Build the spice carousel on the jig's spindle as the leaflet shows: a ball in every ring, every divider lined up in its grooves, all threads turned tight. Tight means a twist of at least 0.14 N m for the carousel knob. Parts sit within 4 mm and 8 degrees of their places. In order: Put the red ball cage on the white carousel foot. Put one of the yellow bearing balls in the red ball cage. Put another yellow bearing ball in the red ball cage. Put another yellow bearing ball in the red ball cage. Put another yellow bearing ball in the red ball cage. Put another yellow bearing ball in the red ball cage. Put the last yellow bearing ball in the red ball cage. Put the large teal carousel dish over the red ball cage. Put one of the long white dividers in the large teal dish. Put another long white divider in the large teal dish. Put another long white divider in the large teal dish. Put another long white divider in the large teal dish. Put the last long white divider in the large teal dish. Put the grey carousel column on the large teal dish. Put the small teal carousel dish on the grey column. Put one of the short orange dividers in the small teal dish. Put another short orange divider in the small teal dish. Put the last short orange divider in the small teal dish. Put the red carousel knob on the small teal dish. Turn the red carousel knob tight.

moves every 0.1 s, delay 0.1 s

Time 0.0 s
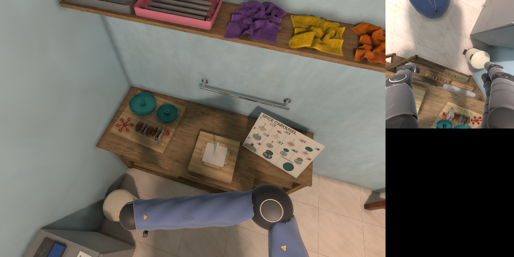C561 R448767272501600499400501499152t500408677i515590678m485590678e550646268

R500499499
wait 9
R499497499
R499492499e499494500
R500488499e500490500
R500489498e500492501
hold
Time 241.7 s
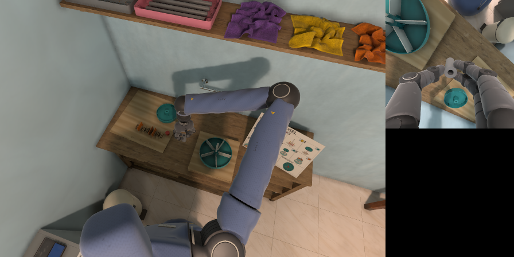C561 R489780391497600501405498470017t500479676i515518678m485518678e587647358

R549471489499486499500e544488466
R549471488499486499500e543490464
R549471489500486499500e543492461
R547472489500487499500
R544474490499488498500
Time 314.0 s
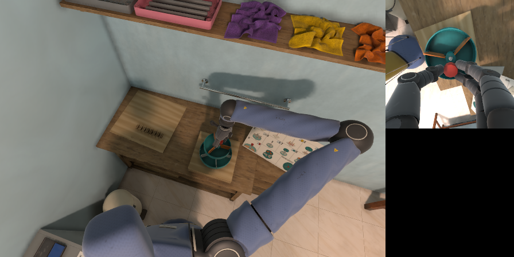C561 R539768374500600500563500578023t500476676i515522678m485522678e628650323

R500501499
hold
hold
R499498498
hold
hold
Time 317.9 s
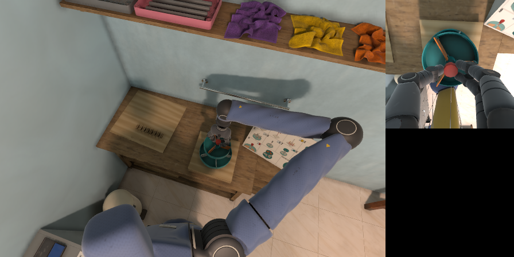C561 R536773378500600500587499451023t500476676i515522678m485522678e625655328

R499497499500547500500
R500498499500547501500e503505498
R500498499500547501500
R500498499500547500500
R500498499499547500500e502504499
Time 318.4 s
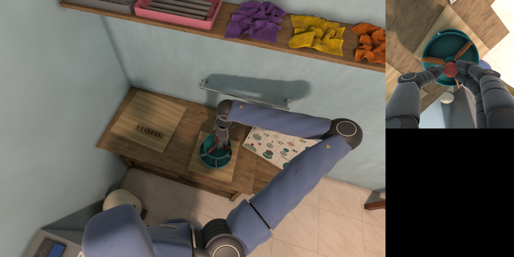C561 R536773378500600500517500401023t500476676i515522678m485522678e626657328

R500498499500547501500
R500498498500547500500
R500498498500547500500e503504498
R499498499500547501500
R499498498500546501500e503504497
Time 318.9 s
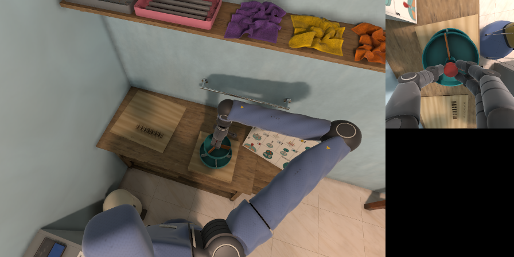C561 R537773378500600500434500425023t500477676i515522678m485522678e627659327

R499498498500546500500
R499498498500547500500
R499498498500547501500e502506498
R499498498500548501500
R498498498500548501500e502504498
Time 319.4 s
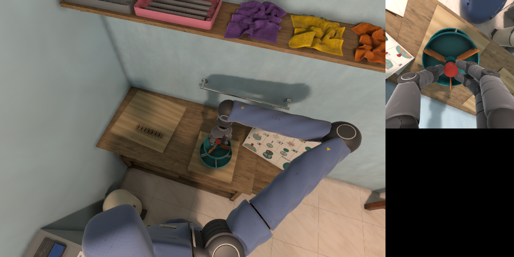C561 R537773377500600500400500503023t500476676i515522678m485522678e628660327

R498498498500547501500
R498498498500547501500e502504498
R498498499500547501500
R498498499500547501500
R498498499500547501500e501504499
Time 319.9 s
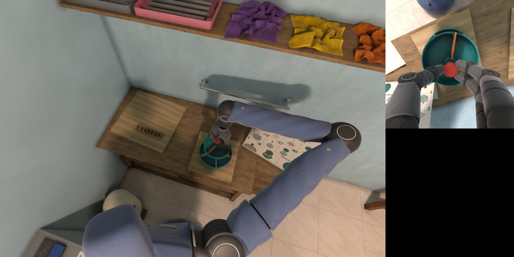C561 R536773377500600500439499580023t500476676i515522678m485522678e628662327

R498498499500547501500
R498498499500546501500
R499498499500531500500e503503498
R499498499500512500500
hold
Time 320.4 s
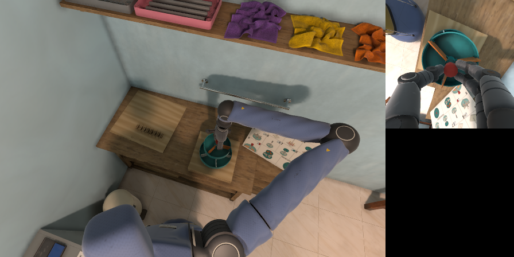C561 R536774377500600500507500600023t500476676i515522678m485522678e628662328

hold
R499498499501498500500t500507498i500495499m500495499e500498498
R499498499501495500500t500501500i500499500m500499500e498492498
R498498499500489500500t500499500i500501500m500501500e498489498
R499498499500480500500t500498500i500502500m500503500
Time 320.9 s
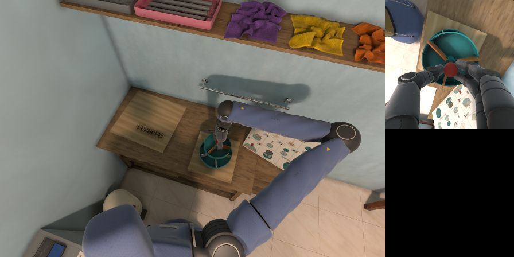C561 R536773377500600500502500600025t500476677i515523678m485522678e627659328

R499498499500467500500t500497500i500504500m500504500e502498497
R500499499500458499500t500497500i500504500m500504500
R500499499501454499500t500497500e501499498
R500499499501452500500i500502500
R500498499500452500500m500501500e502499497
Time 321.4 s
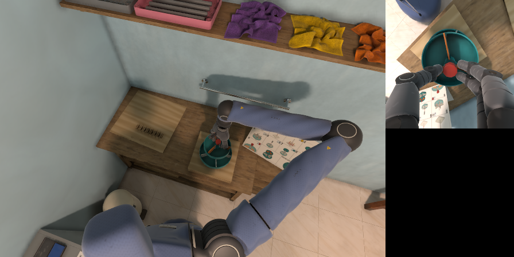C561 R536774377500600500437499578033t500471677i515527678m485527678e627657327

R500498499500453499500m500501500
R499498500500453499500t500499500e500498500
R499499500500452499500
R499498500500453500500e500498499
R499499499501453500500
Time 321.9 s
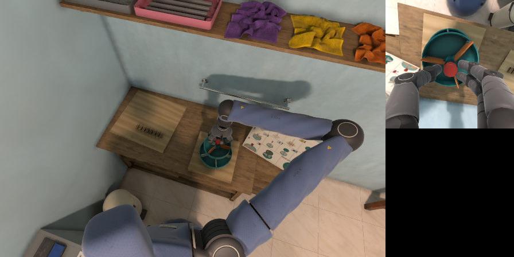C561 R537773377500600499400500499036t500470677i515528678m485528678e626655327

R499498499501452500500e499498499
R499498499500453499500
R498498500500453499500
R498499500501453499500e500499500
R499499499501453500500
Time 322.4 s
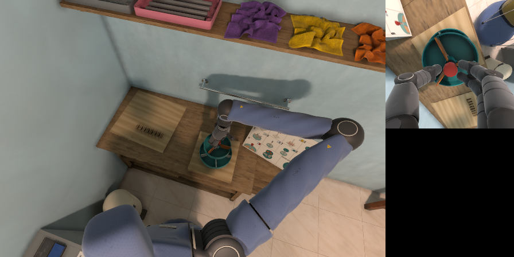C561 R536773378500600499438499421036t500470677i515528678m485528678e625654328

R499498499500456500500
R498498499500456499500
R498499499501455499500
R498499498500453500500
R498498498500453500500e500499499
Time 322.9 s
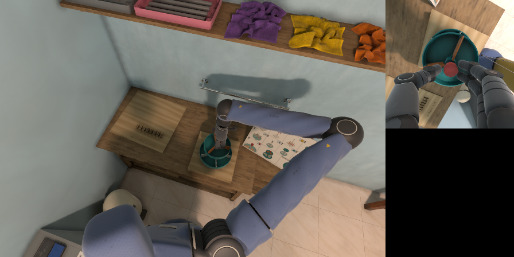C561 R536774378500600500519500402036t500470677i515528678m485528678e625654328

R498498498501453500500
R498498498501453499500e500498499
R499499498500452499500
R498499499500452500500e500498499
R499499499500453500500
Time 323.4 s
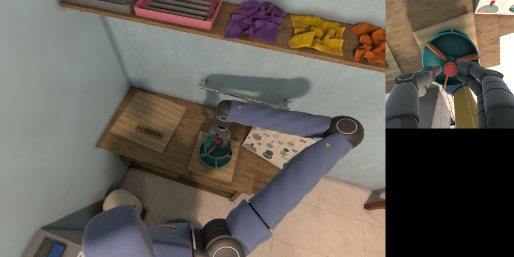C561 R536773377501600500589499454036t500470677i515528678m485528678e624652328

R499498498501453500500e501498497
R499498498501453500500
R499498498500453499500
R500499497500453499500e501498498
R500499498500452500500
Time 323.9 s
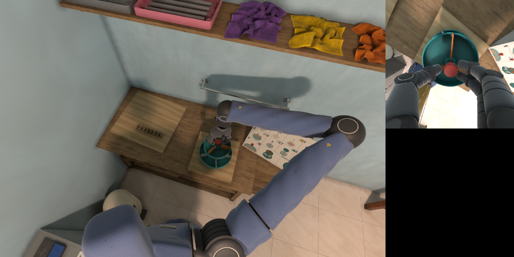C561 R536773377500600500592500540036t500470677i515528678m485528678e623650328

R500498498500452500500
R499498499500465500500e501499498
R499498499500485500500
hold
hold
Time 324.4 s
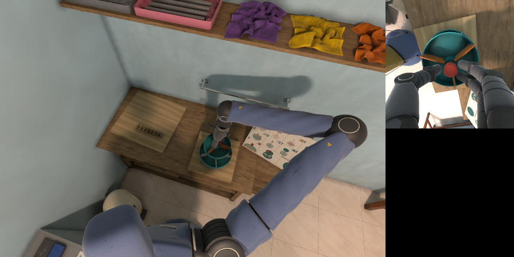C561 R536773377500600500554500584036t500470677i515528678m485528678e623648327

R499499499501502500500t500506500i500494500m500495500
R499499499501505500500
R499499498500511500500t500506500i500494500m500495500
R499499499500520500500i500494500m500495500
R498499499500532500500t500500499i500499500m500495500e501503501
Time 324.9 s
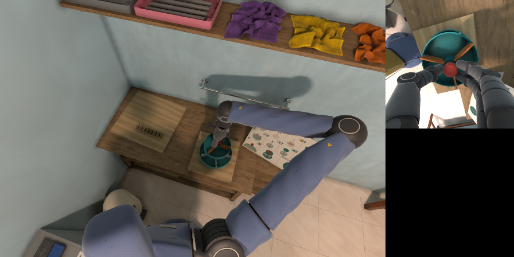C561 R536773377500600500564500577026t500475677i515523679m485524678e624649327

R498499499500542500500t500504498i500497499m500498499
R498499500500547500500t500509497i500494498m500496498
R499499500500548500500t500513496i500491497m500492497e503506500
R499498499500547501500i500491497m500491497
R499498499500548501500t500512496e503504498
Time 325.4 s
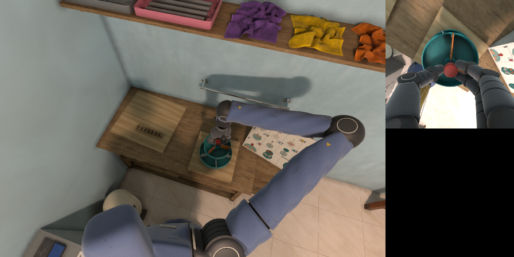C561 R536774377501600500600499507023t500477676i515521678m485523678e624651328

R499498499500548500500i500491497
R499498499499547500500
R499498500500548501500e502506499
R500499500500548501500
R500498499500547500500
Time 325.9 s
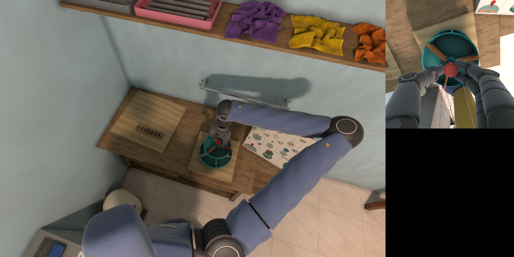C561 R536774378500600500567500426023t500477676i515521678m485522678e625653328

R499498499500547500500e503505499
R499498499500548500500
R499498499500547500500e504505498
R500498498500548501500
R499498498500548501500e504505497
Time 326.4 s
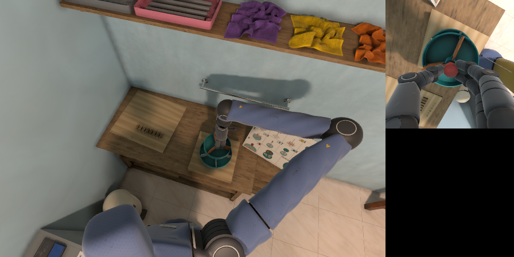C561 R536774378500600499485499401023t500477676i515521678m485522678e626655328

R499498499500548500500
R499498499500547500500e503505499
R499499498500547501500
R500499498500548501500e503506497
R500498498500548500500
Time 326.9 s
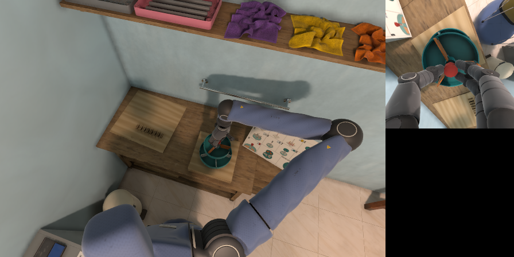C561 R537774378499600500413499451023t500477676i515521678m485522678e627657327

R499498498500547500500
R499498498500547501500e503505497
R499498498500548501500
R498498498500547500500
R498498499500547500500e503504499
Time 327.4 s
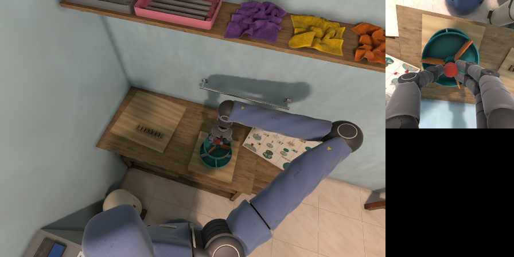C561 R537774377499600500407499537023t500477676i515521678m485522678e627659327

R498498499500548501500
R498498499500547501500e502503498
R499498498500547500500
R498498499500548500500
R498498499500546501500e502503498
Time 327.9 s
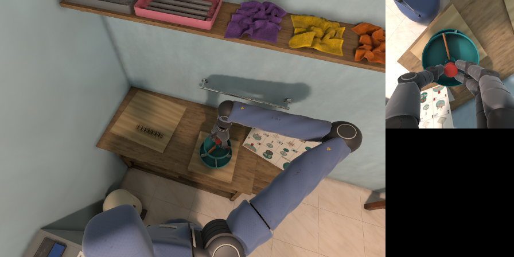C561 R536774377500600500471500596023t500477676i515521678m485522678e627660328

R499498499500532500500
R499498499500512500500
Rt500510497i500492497
Rt500508498i500494498m500494498
Rt500507498i500495498m500495498
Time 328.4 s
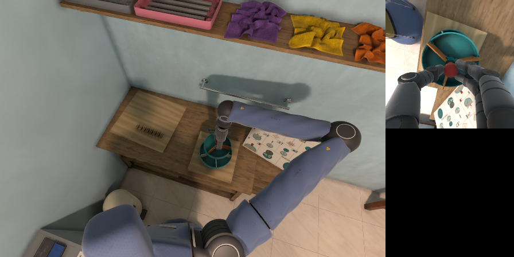C561 R536774377500600500508500600023t500476676i515521678m485522678e627660328

R499498499500499500500t500503499i500498499m500498499
R499498499501497500500t500500499i500501500m500501500
R499498499501490500500t500498500i500502500m500502500
R500498499500482499500t500497500i500503500m500503500
R500499499500470499500t500496500i500504500m500504500
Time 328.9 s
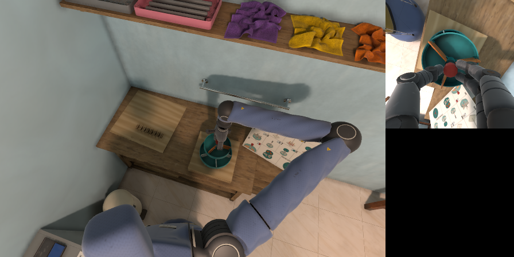C561 R536774377500600500493500600028t500474677i515524678m485524678e627660328

R499499499500459500500t500496500i500505500m500504500e503501497
R500499498500454500500
R500498499501452499500e501498498
R499498499501453499500
R499498500500453500500e499498499
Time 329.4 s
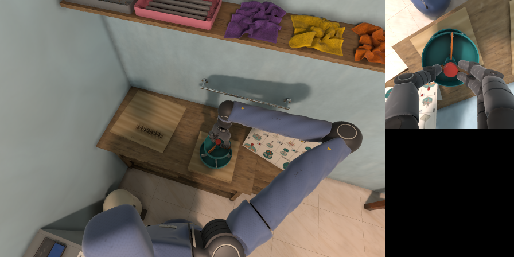C561 R537774377500600501421499561036t500470677i515529678m485528678e627659327

R499499500500453500500
R499499500500453499500
R500499499500452499500e500498500
R499498499500453499500
R498498499501452500500e499498499
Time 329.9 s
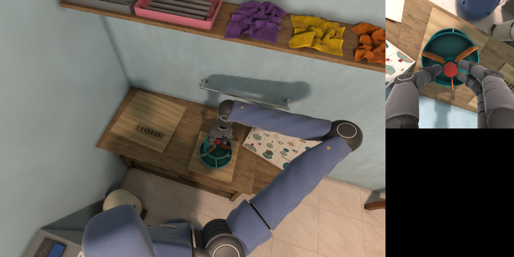C561 R537774377500600499403500477036t500470677i515529678m485528678e627657328

R498498499501452500500
R499498499500453499500
R499499499500453499500e500498500
R498499500500453500500
R498498499500453500500e500497499
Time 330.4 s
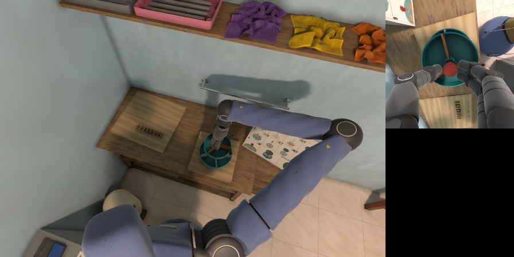C561 R536774378500600499458499409036t500470677i515529678m485528678e626656328

R498499499501454499500
R498498499501452499500e501498499
R498498499500452500500
R498498499500453500500e500498499
R499499498501453499500
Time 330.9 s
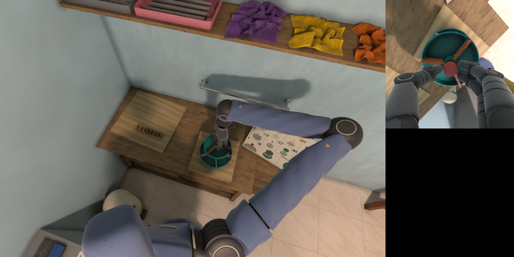C561 R536774378500600499545499411036t500470677i515529678m485528678e625653328

R499499498501453499500e500497499
R498499498500453500500
R498498498500453500500e501498498
R499498498500452500500
R499498498500453500500
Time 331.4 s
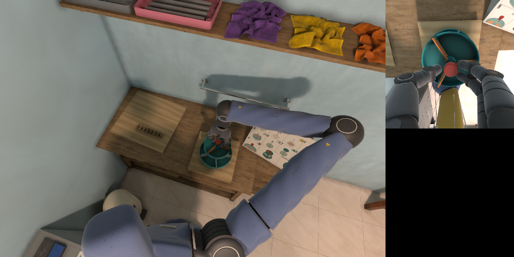C561 R536774377500600500598500479036t500470677i515529678m485528678e624651328

R499499498501453499500e501499498
R499499498501452499500
R499498498500452500500e501497497
R500498498500453500500
R500498498500453499500
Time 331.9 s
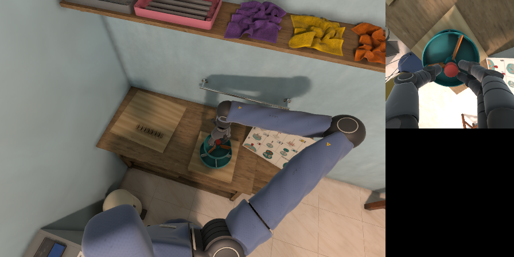C561 R536774377500600500578500563036t500470677i515529678m485528678e624649327

R500498498500465499500e502499498
R499499499500484500500
hold
hold
Rt500501500i500498500m500499500
R499498499500502500500t500505500i500494500m500495500
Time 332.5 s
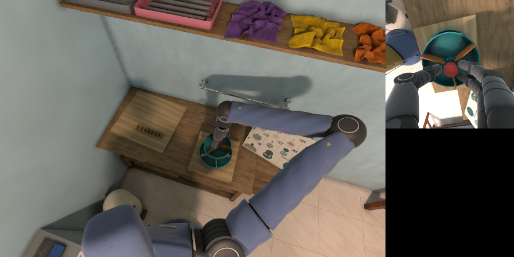C561 R536774377500600500554500584036t500470677i515529678m485528678e623649327

R499498499500505500500
R499499499500511500500t500505500i500494500m500495500
R499499499500520500500t500505500i500494500m500495500
R498498499500532500500t500505500i500499500m500495500e503503499
R498499499500542500500t500503499i500497499m500498499
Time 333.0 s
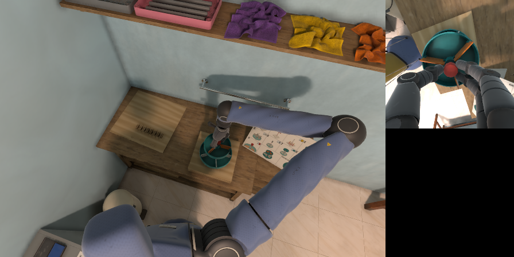C561 R536774377500600500572500569025t500475677i515522679m485523678e624650328

R498499499500547500500t500507497i500494497m500495498e502505500
R499499500500548500500t500511495i500490496m500492496
R499499499500548500500m500491497e503505500
R499498499500548500500t500511496i500490497m500491497
R499498499500548500500e503505499
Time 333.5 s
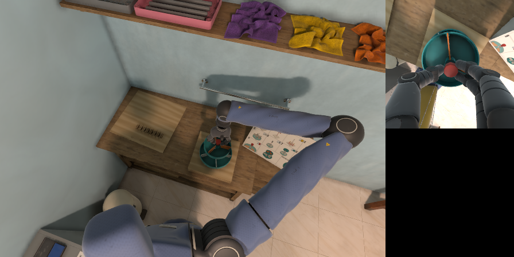C561 R536774377501600500599499489023t500477676i515522678m485522677e624651329

R499498500500547501500
R499498500500547501500e503505498
R500498499500548500500
R499498499500547500500
R499498499500548500500e503505499
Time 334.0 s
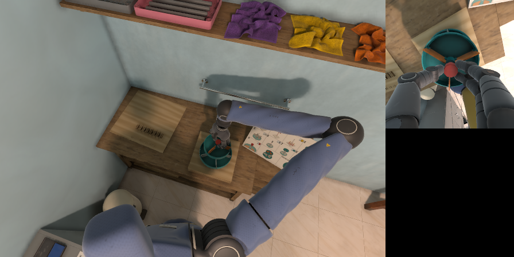C561 R536774378500600500553500415023t500477676i515522678m485522677e625654328

R500498499500547500500
R500498499500548500500e504505498
R500498499500547500500
R500498498500547500500e505505497
R500498498500548501500
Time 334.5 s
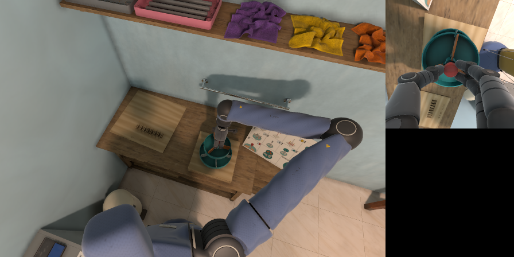C561 R536774378500600499467500406023t500477676i515522678m485522677e625656328

R500498498500547501500e503505497
R499498498500547500500
R499498498500547500500
R499498498500547501500e505506496
R499498498500548501500
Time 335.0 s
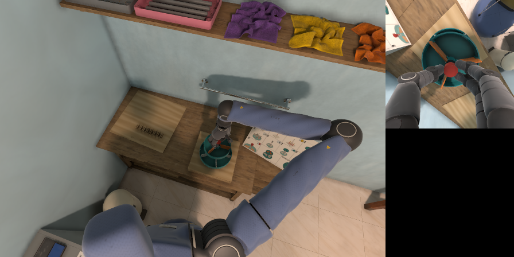C561 R537774377500600500406500467023t500477676i515521678m485522677e627658327

R499498498500548500500e503504498
R499498498500547500500
R498498498500547500500e503505499
R499498498500548501500
R498498499500548501500e503504498
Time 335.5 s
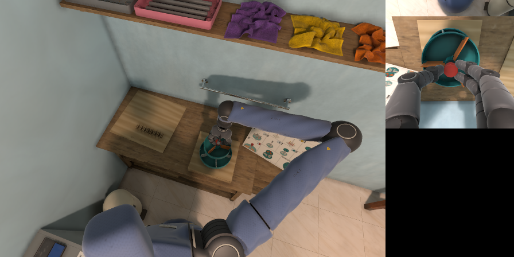C561 R537774377500600500415500553023t500477676i515522678m485522678e628660327

R498498499500547501500
R498498499500547500500e502503499
R498498499500548500500
R498498499500546500500e501503500
R499498499500531500500
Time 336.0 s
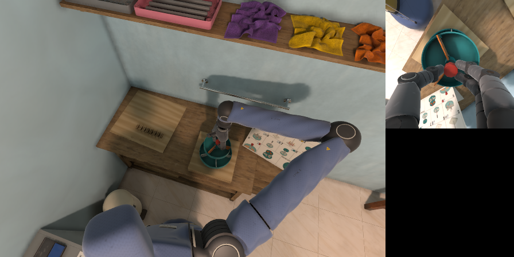C561 R536774377500600500488500599023t500477676i515521678m485522678e627660328

hold
R499498499500502500500i500491497m500493498
Rt500508498i500493498m500495499
Rt500507498i500494499
R499498499501499500500t500503499i500498499m500498499
R499498499501497500500t500500499i500501500m500500499
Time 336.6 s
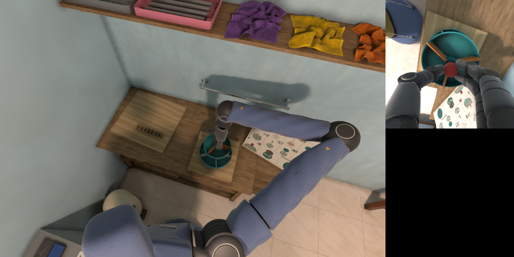C561 R536774377500600500507500600023t500476676i515522678m485522678e627661328

R499498498500490500500t500498500i500502500m500502500
R499498498500482500500t500497500i500503500m500503500
R500498499500470500500t500496500i500504500m500504500e502499497
R500499499500459499500m500504500
R500499499500454499500i500503500
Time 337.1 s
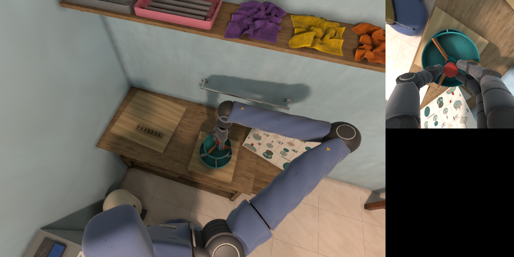C561 R536774377500600500471500596031t500472676i515526678m485526678e627660328

R499499499500453500500t500499500e503501497
R500498500500452500500t500499500
R499498500501453499500e502498498
R499498499501453499500
R499498499500453499500e500497499
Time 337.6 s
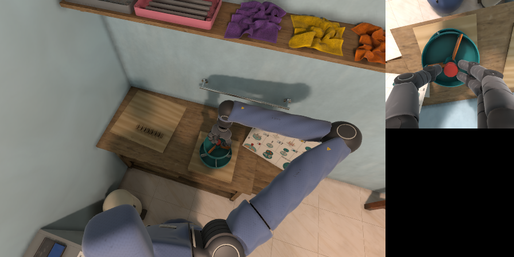C561 R537774377500600500407500538035t500470676i515528678m485528678e627659327

R499499500500453500500
R499499500500453500500e500498499
R499498499500453499500
R498498499501452499500
R498499499500452500500e499499500
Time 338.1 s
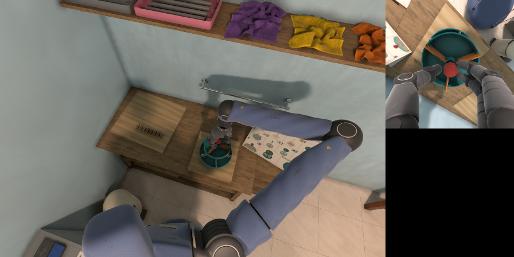C561 R537774377500600499413500451035t500470676i515528678m485528678e626657328

R499498499500453500500
R499498500501453499500e500497499
R498499499501453499500
R497498499500452500500e499498500
R498498499500453500500
